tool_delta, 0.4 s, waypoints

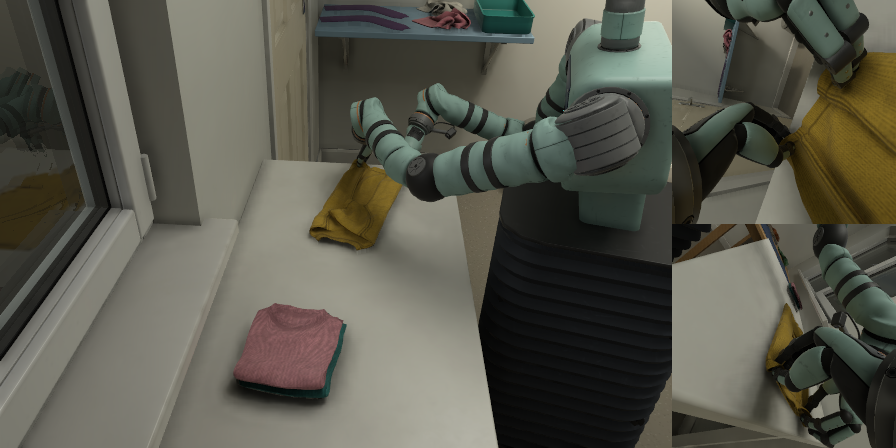R 167 726 1258, -39 91 -15, -32 -29 -90, 2, tips 14 35 101, 18 48 103, 3 51 104. L 67 726 1293, -31 95 6, -34 -5 -94, 0, tips 14 -37 100, 17 -49 104, 3 -50 103. Base. Camera 1542, 1 58 82, 100 -1 0

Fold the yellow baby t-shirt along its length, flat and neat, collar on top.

R500503500494501502498t501507498i499493498m500496499 L500503499501500500500t501492497i500509497m500504499 B500500500
